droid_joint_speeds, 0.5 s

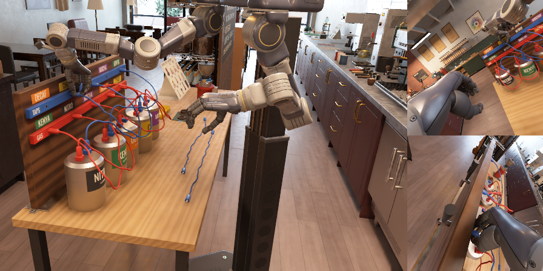R joints -16 71 50 39 -74 -108 111, 585 -271 367, 11 10 -99, -64 -76 -14, 10, tips 9 36 123, 21 60 126, 1 62 127, -13 57 124, -28 53 109. L joints -10 -29 68 129 91 -87 -57, 284 272 399, 38 -30 -87, -78 41 -48, 26, tips 15 -26 124, 21 -67 125, 4 -67 125, -12 -68 122, -28 -69 109. Torso joints 826. Base. Camera 623 1108 734, -36 -85 -37, -93 37 4

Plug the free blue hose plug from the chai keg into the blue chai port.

[-0.13, -0.07, 0.06, 0.23, -0.05, -0.07, -0.11, 1.00, -0.005, -0.021, 0.022, 0.001, 0.014, 0.011, 0.000, 0.008, 0.006, -0.002, 0.011, 0.004, -0.002, 0.008, 0.002, 0.02, -0.01, 0.01, -0.01, 0.03, -0.01, -0.03, 0.72, 0.000, 0.000, 0.000, 0.000, 0.000, 0.000, 0.000, 0.000, 0.000, 0.000, 0.000, 0.000, 0.000, 0.000, 0.000, 0.002, 0.002, -0.001, 0.000]
